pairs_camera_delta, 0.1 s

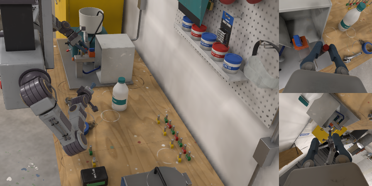R -253 -23 1690, 15 -39 91, -63 67 39, 36. L -330 -266 1987, 67 70 26, -23 52 -82, 15. Camera 1176, 11 -82 -56

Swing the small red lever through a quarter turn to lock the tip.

R: position x=+0 y=-1 z=+0 | L: position x=+20 y=-10 z=+19 rotation rx=+1.3 ry=-6.0 rz=-4.3 grip=-5
